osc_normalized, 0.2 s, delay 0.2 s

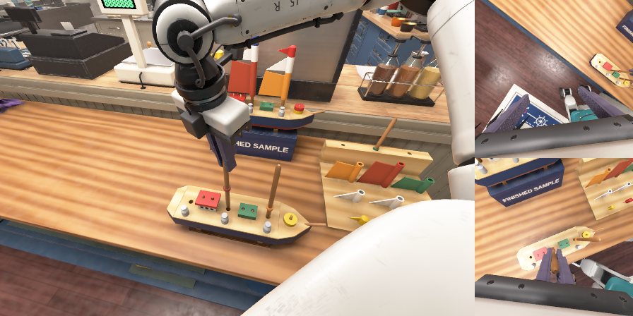R 401 -182 248, 5 -20 -98, -96 -26 0, 11. L 434 270 516, 0 0 -100, 0 -100 0, 128. Base. Head -32 44. Camera 140 -44 546, 61 -38 -69, -53 -85 0

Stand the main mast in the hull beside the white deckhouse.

[-0.003, 0.002, -0.029, 0.001, 0.001, 0.006, 1.00, 0.000, 0.000, 0.000, 0.000, 0.000, 0.000, -1.00, 0.000, 0.000, 0.000, 0.000, 0.000]
